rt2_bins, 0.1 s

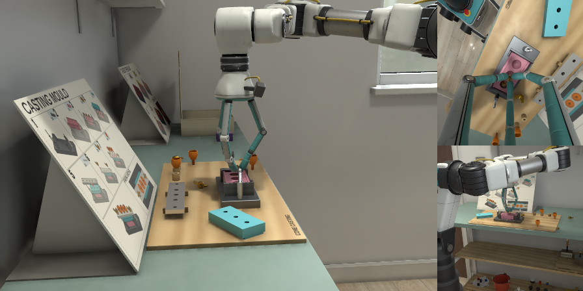R 505 -96 76, 0 0 -100, 99 13 0, 9, tips 0 -12 199, 9 5 199, -9 5 199. Base. Camera 473 851 334, 7 -97 -22, -100 -7 -2

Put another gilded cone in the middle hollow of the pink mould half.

0 128 128 125 128 128 128 255 128 128 128 128 128 128 128 128 128 128 128 128
